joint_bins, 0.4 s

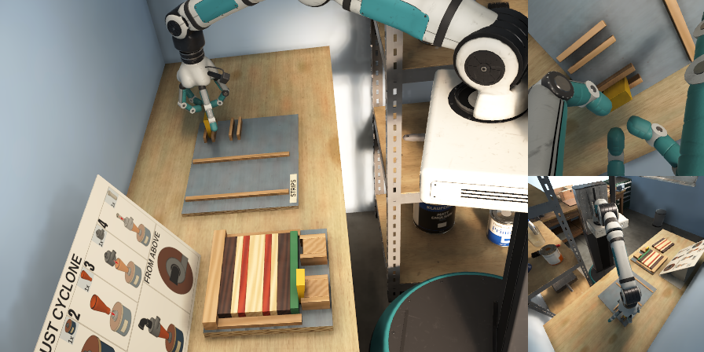R joints 15 66 52 0 62 -30, 752 -188 102, 0 0 -100, 97 25 0, 25, tips 0 -21 132, 109 -35 133, 11 16 133, -12 17 133, -109 -35 133. Torso joints 715. Base. Camera 116 982 985, 30 -69 -66, -95 -28 -14

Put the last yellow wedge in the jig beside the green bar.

129 130 124 128 130 127 40 128 128 128 127 128 129 128 128 128 128 128 128 128 128 128 128 128 128 128
